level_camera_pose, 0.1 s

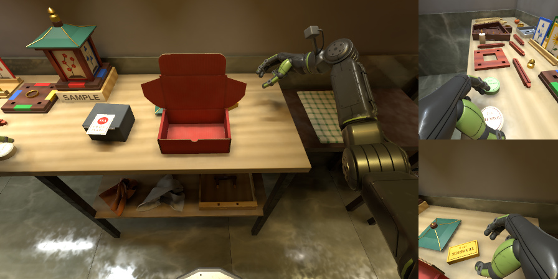R 180 391 590, -71 71 -5, -7 0 100, 52, tips 15 13 124, 24 80 125, 6 80 125, -10 40 66, -21 39 60. L -662 484 390, -11 83 54, 98 0 20, 83, tips 15 2 124, 24 -96 126, 6 -96 125, -10 -40 66, -22 -39 60. Base. Head 0 50. Camera 539, 0 77 64, 100 0 0
R545598398429571495493500600052t500500500i500500500m500500500r500500500l500500500 L335621347489583554598500520083t500500500i500500500m500500500r500500500l500500500 B500500500 E500500

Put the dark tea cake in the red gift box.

R545598398430571495493500600051 L336626347490583554598499519083m500501500r500500501
